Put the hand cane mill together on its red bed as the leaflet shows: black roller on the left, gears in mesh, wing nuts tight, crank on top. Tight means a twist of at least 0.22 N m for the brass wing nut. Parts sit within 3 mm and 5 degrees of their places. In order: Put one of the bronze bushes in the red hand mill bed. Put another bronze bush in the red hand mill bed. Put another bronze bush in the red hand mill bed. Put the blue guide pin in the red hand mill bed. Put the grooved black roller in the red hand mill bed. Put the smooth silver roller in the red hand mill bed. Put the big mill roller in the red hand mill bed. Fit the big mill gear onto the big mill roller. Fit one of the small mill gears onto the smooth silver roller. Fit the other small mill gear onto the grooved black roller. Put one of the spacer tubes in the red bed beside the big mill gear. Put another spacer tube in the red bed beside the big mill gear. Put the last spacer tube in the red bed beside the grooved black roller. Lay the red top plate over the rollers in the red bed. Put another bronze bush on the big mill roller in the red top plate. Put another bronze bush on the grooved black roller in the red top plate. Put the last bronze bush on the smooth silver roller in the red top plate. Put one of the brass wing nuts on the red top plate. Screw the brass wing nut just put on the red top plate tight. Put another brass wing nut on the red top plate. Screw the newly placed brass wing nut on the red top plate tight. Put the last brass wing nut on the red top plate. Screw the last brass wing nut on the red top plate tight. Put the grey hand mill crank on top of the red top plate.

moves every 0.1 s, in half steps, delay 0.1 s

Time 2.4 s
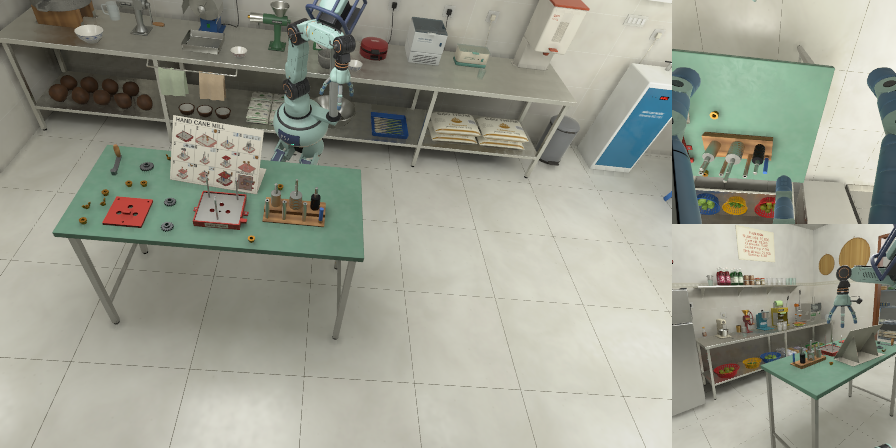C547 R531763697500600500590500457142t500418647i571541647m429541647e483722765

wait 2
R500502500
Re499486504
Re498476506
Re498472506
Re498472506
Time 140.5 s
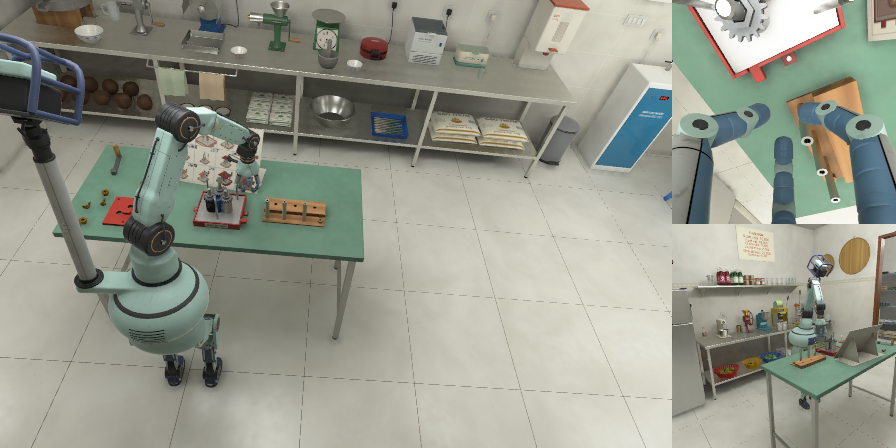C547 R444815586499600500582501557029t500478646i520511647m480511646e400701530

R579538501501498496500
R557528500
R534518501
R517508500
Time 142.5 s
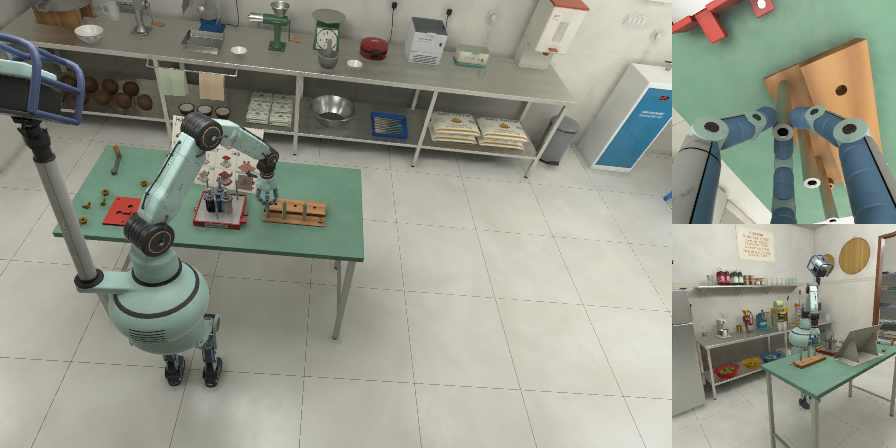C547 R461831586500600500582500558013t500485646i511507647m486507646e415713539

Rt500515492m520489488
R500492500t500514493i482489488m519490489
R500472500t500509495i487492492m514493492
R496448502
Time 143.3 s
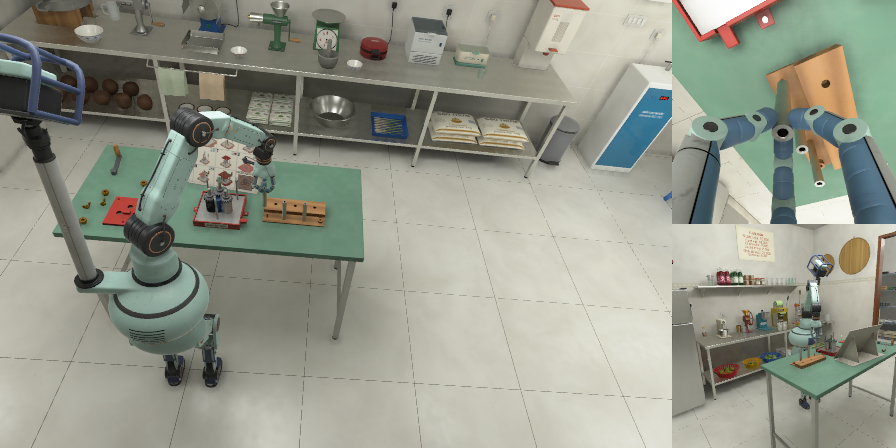C547 R457813589500600500582500558012t500485646i511506646m487507646e409706534

R426428547t500515493i482489488m519490489
R421428546500498500500t500514493
R419428542m518491489
R415436537500498503500t500514492m519490488
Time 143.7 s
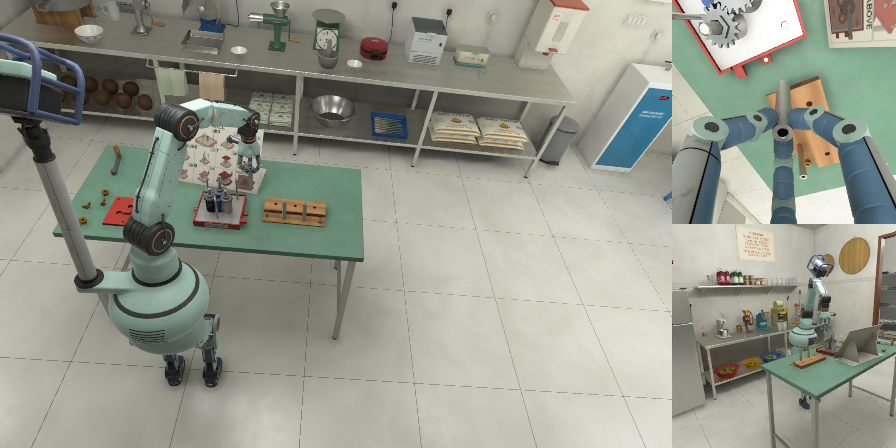C547 R440796599501600500580499560012t500486646i511506646m487507646e399701532

R409454532500498503500
R398472527500498500500
R391490519500496500500t500514493m518490489
R390502511t500510495i487491492m514493492
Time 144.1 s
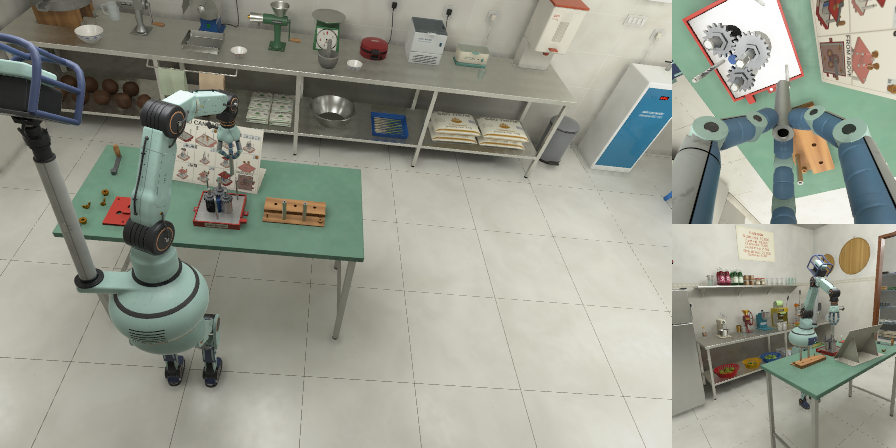C547 R419788606501600500579499561012t500486645i511506646m487507646e390698530

R396508506t500511494i485490490m516492491
R409510502500498503500t500513493i483489488m518491489
R433510500t500515492i481489487m519490488
R458508499
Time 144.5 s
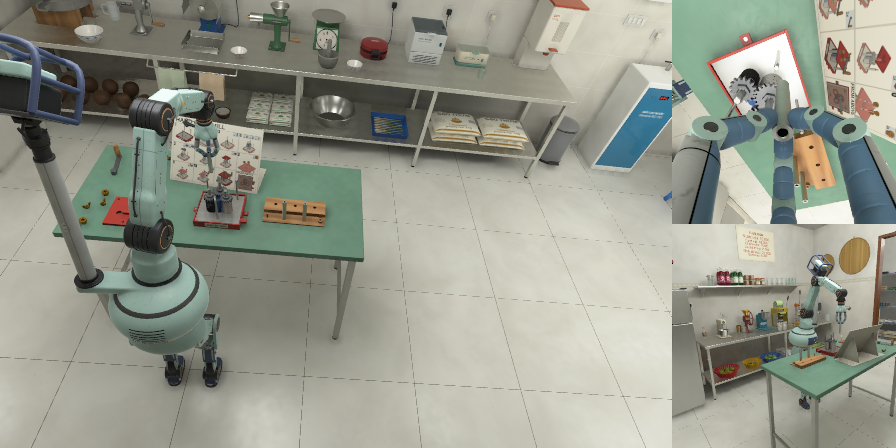C547 R397789607501600500578500562012t500485646i511506646m487507646e383696528

R481504499i482489488
hold
Rt500512494i485491491m515492491
Rt500510496i488492493m513493493
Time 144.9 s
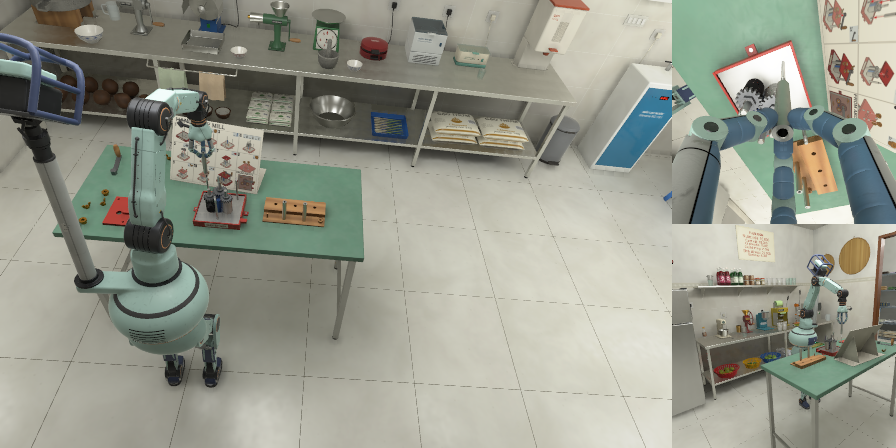C547 R393790606500600500578500562012t500485646i511506646m487507646e381696527

R500502500
R500506500t500510495
R500510500i487492492m513494493
R500510500
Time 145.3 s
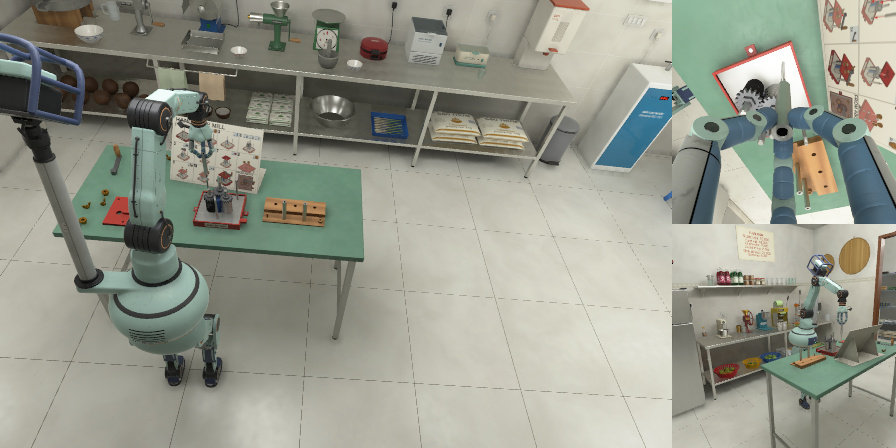C547 R393791607500600500578500562012t500485646i511506646m487507646e381696528

R500510500
R500510500
R500512500
R500512500
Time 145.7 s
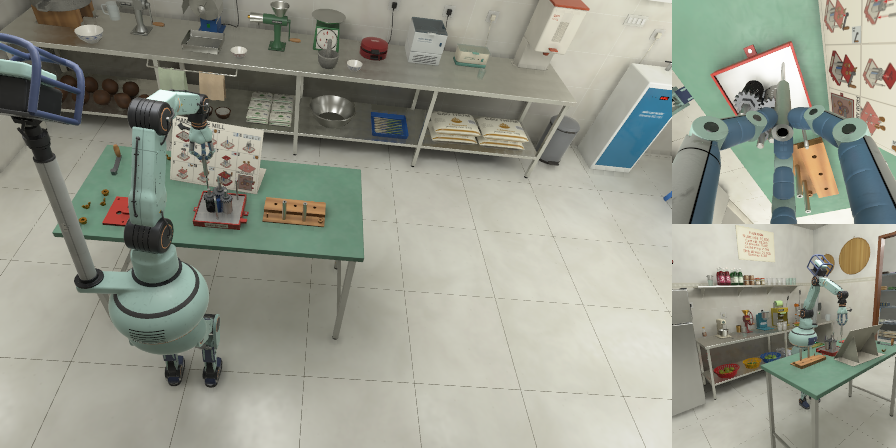C547 R393793607500600500578500562012t500485646i511506646m487507646e381696528

R500510500
hold
hold
R500512500
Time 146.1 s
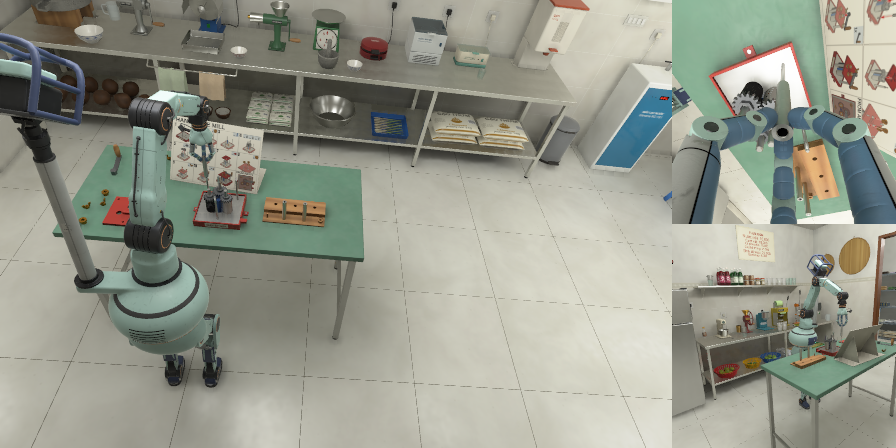C547 R393795607500600500578500562012t500485646i511506646m487507646e381697529

R500528500
R500544500
R500552500
R500558500
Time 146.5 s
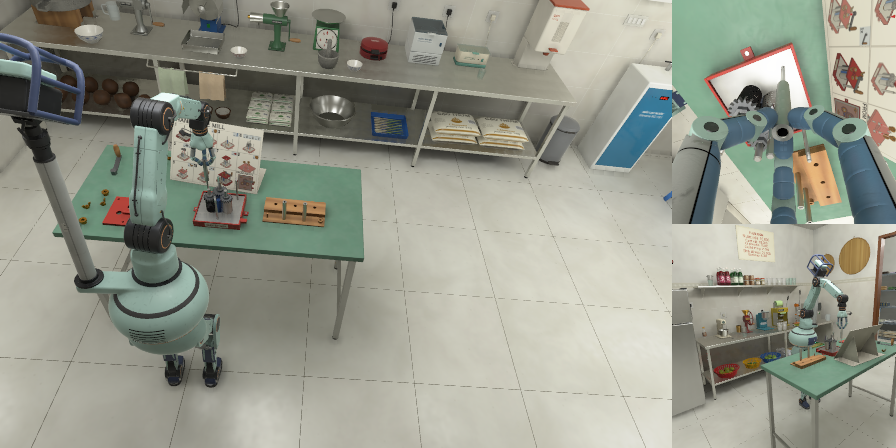C547 R393803607500600500578500562012t500485646i511506646m487507646e382698531

R500560500t500512494i485491491m515492492
R500562497t500514493i483490489m517491490
R498560499t500515492i481489488m518490489
R500554500
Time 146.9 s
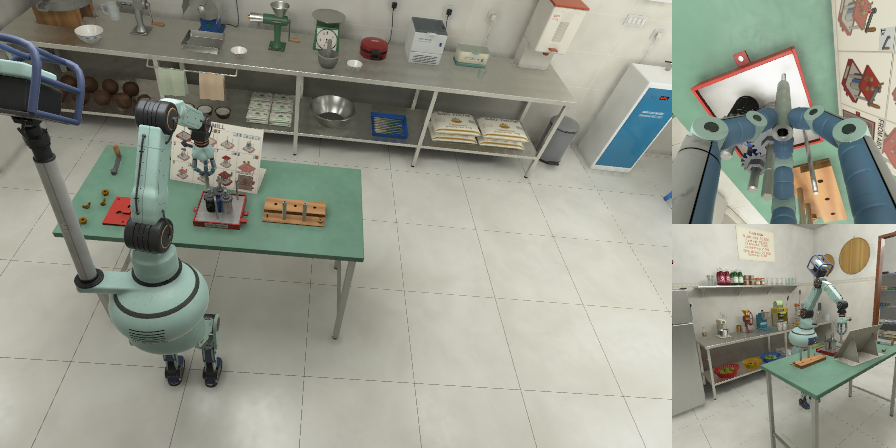C547 R393816606500600500578500562012t500485646i511506646m487507646e383702537

R501548498i482489488
R500536500501500498500
R500526500t500512493i485490490m516491490
R500514500t500513493i484490489m517491490
